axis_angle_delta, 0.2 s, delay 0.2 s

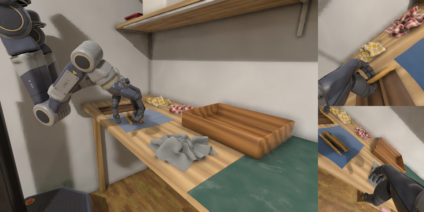R 384 -340 869, 0 0 -100, 99 14 0, 44, tips 15 18 124, 21 76 125, 4 76 125, -12 77 122, -28 79 109. L 594 157 789, 10 2 -99, -97 -20 -10, 24, tips 15 -27 124, 24 -66 125, 6 -66 126, -10 -40 66, -21 -39 59. Base. Camera 226 -893 1070, 44 86 -27, 89 -46 1

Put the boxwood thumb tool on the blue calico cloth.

right position: 0.0 0.0 0.0; rotation: -0.20 -0.72 -0.66 0.1; gripper: 4.4; thumb: 0.0 0.0 0.0; index: 0.0 0.0 0.0; middle: 0.0 0.0 0.0; ring: 0.0 0.0 0.0
left position: 0.0 0.0 0.0; gripper: 0.9; thumb: 0.0 -0.7 0.0; index: 0.0 0.8 0.0; middle: 0.0 1.0 0.0; ring: 0.0 0.0 0.0; little: 0.0 0.0 0.0
